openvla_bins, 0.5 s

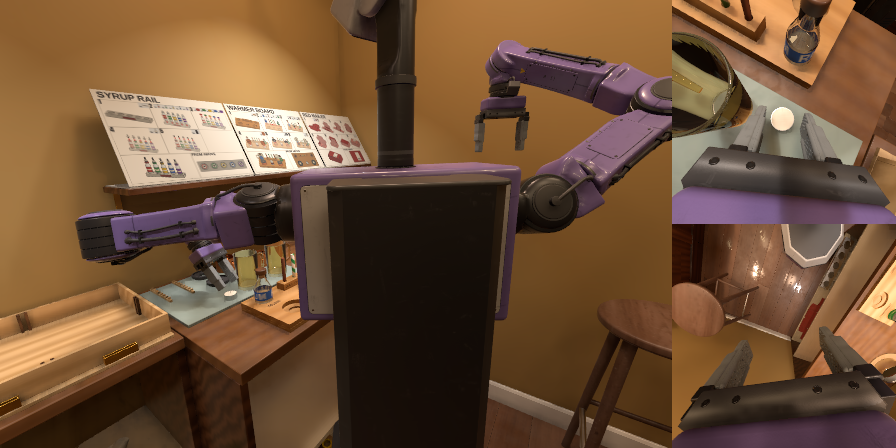R 437 -207 801, 4 97 23, -100 2 8, 94. L -330 174 905, 57 82 2, -30 24 -92, 49. Base. Camera 428, -4 -97 -23

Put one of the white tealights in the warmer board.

128 128 128 128 128 128 255 135 146 130 128 128 128 134 128 128 128
